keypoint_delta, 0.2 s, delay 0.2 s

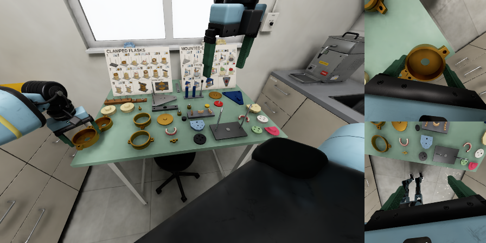R 113 121 332, 0 100 0, 86 0 51, 110. L -406 400 321, 1 100 0, -71 0 -70, 91. Base. Head -31 44. Camera 1354, 0 69 72, 100 0 0

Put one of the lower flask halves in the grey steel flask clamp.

R500500500 L500418500506501506493501494
